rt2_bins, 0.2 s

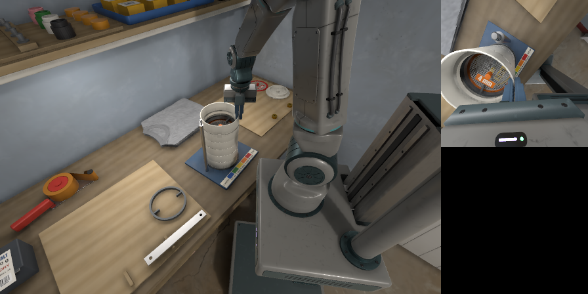R 254 -270 252, 0 1 -100, -100 -8 0, 3. Base. Camera 227 354 736, 11 -68 -73, -99 -13 -3

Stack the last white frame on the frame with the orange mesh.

0 128 129 125 128 128 128 255 128 128 128
